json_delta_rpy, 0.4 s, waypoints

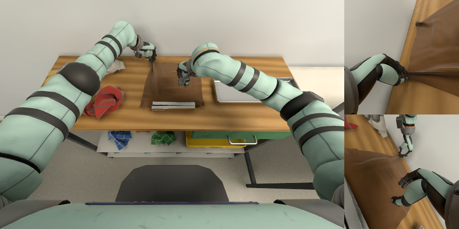R 520 -48 922, 2 0 -100, 92 39 2, 36, tips 13 15 104, 18 63 105, 3 64 105. L 703 105 871, 2 -2 -100, -70 72 -3, 0, tips 12 -36 103, 18 -47 105, 3 -46 104. Base. Head 0 55. Camera 127 -1 1355, 47 0 -88, 0 -100 0

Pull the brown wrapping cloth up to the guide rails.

{"right": {"position": {"x": 144.4, "y": -54.6, "z": -26.5}, "rotation": {"roll": 0.4, "pitch": 0.1, "yaw": 24.6}, "thumb": {"thumb_x": 0.3, "thumb_y": -0.7, "thumb_z": 0.0}, "index": {"index_x": 0.0, "index_y": 0.1, "index_z": 0.0}, "middle": {"middle_x": 0.0, "middle_y": -0.4, "middle_z": 0.0}}, "left": {"position": {"x": -0.1, "y": 0.2, "z": 0.0}, "thumb": {"thumb_x": 1.3, "thumb_y": -9.6, "thumb_z": -3.8}, "index": {"index_x": -1.5, "index_y": 7.4, "index_z": -3.3}, "middle": {"middle_x": 0.1, "middle_y": 1.5, "middle_z": -0.7}}, "base": {"forward": 0.1, "left": 0.0, "turn_left": 0.0}, "head": {"pan": -0.2, "tilt": 0.0}}
